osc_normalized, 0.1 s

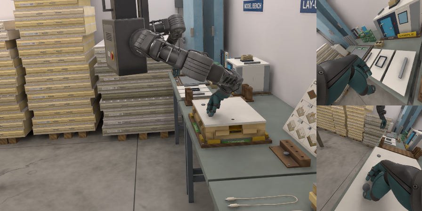R 348 -264 130, -37 -1 -93, 24 97 -10, 34, tips 15 24 124, 24 69 125, 6 76 123, -10 40 65. L 477 502 175, 1 0 -100, -77 -64 -1, 30, tips 15 -24 124, 21 -69 125, 4 -69 125, -13 -69 122. Base. Camera -388 -1622 657, 30 91 -30, 94 -33 -6

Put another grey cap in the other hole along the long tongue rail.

[0.000, 0.000, 0.000, 0.000, 0.000, 0.000, 0.32, 0.000, 0.000, 0.000, 0.000, 0.000, 0.000, 0.001, -0.010, 0.003, 0.000, 0.000, 0.000, 0.000, 0.000, 0.000, 0.000, 0.000, 0.000, 0.37, 0.000, 0.000, 0.000, 0.000, 0.000, 0.000, 0.000, 0.000, 0.000, 0.000, 0.000, 0.000, 0.000, 0.000, 0.000]
